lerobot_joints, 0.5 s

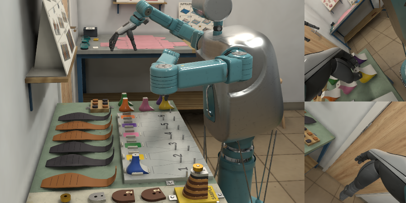R joints 114 81 -70 117 82 -85 36, 503 -378 210, 0 0 -100, 100 0 0, 96, tips 15 -12 123, 24 105 124, 6 106 125. L joints 102 23 -89 132 70 -58 30, 336 -47 59, 0 0 -100, -11 99 0, 14, tips 15 -34 124, 24 -63 125, 6 -63 126. Torso joints 167. Base. Camera 600 1602 602, -12 -94 -32, -99 12 2
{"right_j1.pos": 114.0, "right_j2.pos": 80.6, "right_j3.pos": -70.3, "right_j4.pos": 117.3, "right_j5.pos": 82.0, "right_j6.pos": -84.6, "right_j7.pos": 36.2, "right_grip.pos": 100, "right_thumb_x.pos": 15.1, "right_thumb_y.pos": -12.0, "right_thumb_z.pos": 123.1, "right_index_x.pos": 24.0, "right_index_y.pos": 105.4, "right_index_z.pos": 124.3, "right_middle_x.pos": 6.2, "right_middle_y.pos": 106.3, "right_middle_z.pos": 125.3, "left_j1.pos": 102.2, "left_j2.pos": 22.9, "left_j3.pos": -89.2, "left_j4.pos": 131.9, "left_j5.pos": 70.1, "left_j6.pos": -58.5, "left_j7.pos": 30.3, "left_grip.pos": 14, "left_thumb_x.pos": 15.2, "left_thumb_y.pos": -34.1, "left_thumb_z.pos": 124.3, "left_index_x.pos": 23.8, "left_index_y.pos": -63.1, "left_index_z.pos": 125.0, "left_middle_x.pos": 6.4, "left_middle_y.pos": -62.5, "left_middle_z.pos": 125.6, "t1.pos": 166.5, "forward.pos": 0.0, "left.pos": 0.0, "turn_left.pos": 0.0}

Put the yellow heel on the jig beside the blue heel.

{"right_j1.pos": 114.1, "right_j2.pos": 80.5, "right_j3.pos": -70.3, "right_j4.pos": 117.3, "right_j5.pos": 82.1, "right_j6.pos": -84.8, "right_j7.pos": 36.3, "right_grip.pos": 100, "right_thumb_x.pos": 15.1, "right_thumb_y.pos": -12.0, "right_thumb_z.pos": 123.1, "right_index_x.pos": 24.1, "right_index_y.pos": 105.5, "right_index_z.pos": 124.3, "right_middle_x.pos": 6.1, "right_middle_y.pos": 106.3, "right_middle_z.pos": 125.3, "left_j1.pos": 110.2, "left_j2.pos": 28.6, "left_j3.pos": -81.1, "left_j4.pos": 132.3, "left_j5.pos": 86.7, "left_j6.pos": -60.8, "left_j7.pos": 23.6, "left_grip.pos": 0, "left_thumb_x.pos": 15.9, "left_thumb_y.pos": -45.0, "left_thumb_z.pos": 120.8, "left_index_x.pos": 23.1, "left_index_y.pos": -59.0, "left_index_z.pos": 123.6, "left_middle_x.pos": 6.5, "left_middle_y.pos": -55.5, "left_middle_z.pos": 123.6, "t1.pos": 166.1, "forward.pos": -0.1, "left.pos": -0.1, "turn_left.pos": 0.0}
